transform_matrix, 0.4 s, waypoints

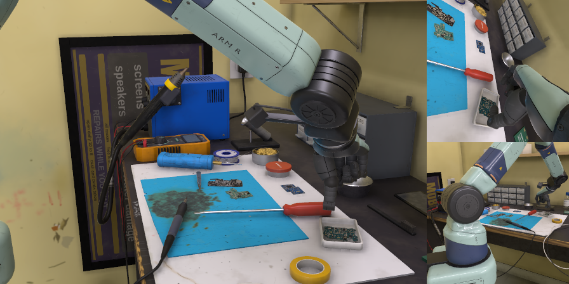R 513 380 56, 9 7 -99, -20 98 5, 32, tips 16 15 107, 16 79 108, 6 43 71, -10 41 61, -21 39 55. Camera 708 -296 357, -50 82 -28, 85 52 -1
matrix: -0.975 -0.204 0.092 0.513 -0.197 0.978 0.075 0.380 -0.105 0.055 -0.993 0.056; gripper: 0.032; thumb: 0.016 0.015 0.107; index: 0.016 0.079 0.108; middle: 0.006 0.043 0.071; ring: -0.010 0.041 0.061; little: -0.021 0.039 0.055

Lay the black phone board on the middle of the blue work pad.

matrix: -0.906 -0.369 0.207 0.362 -0.318 0.916 0.244 0.434 -0.280 0.156 -0.947 0.082; thumb: 0.016 0.015 0.108; middle: 0.006 0.044 0.073; ring: -0.010 0.041 0.065; little: -0.021 0.039 0.059
